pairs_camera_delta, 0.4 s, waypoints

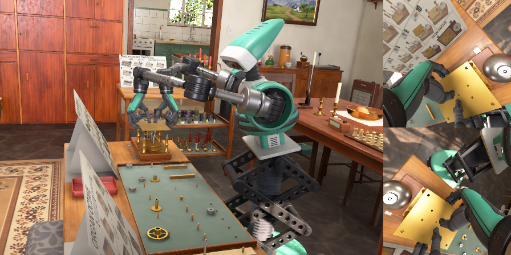R -138 -19 1682, -51 85 -7, 80 51 33, 36, tips 15 21 124, 24 72 125, 7 72 125, -10 41 66, -21 40 59. L -213 -18 1657, 47 84 26, 83 -52 20, 36, tips 15 -22 124, 24 -72 125, 6 -72 125, -10 -40 67, -21 -39 60. Base. Camera 595, 8 -96 -27

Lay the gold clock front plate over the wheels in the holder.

R: position x=+0 y=+6 z=+2 rotation rx=-0.2 ry=-0.1 rz=+0.3 grip=-2 thumb thumb_x=+0 thumb_y=+0 thumb_z=+0 index index_x=+0 index_y=-2 index_z=+0 middle middle_x=-1 middle_y=-1 middle_z=+0 little little_x=-1 little_y=+0 little_z=-1 | L: position x=+0 y=+6 z=+1 rotation rx=+0.0 ry=-0.1 rz=+0.1 grip=-2 thumb thumb_x=+0 thumb_y=+0 thumb_z=+0 index index_x=-1 index_y=+1 index_z=+1 middle middle_x=+0 middle_y=+1 middle_z=-1 ring ring_x=-1 ring_y=+0 ring_z=-1 little little_x=+0 little_y=+0 little_z=+0 | base forward=+0 left=+0 turn_left=+0.0
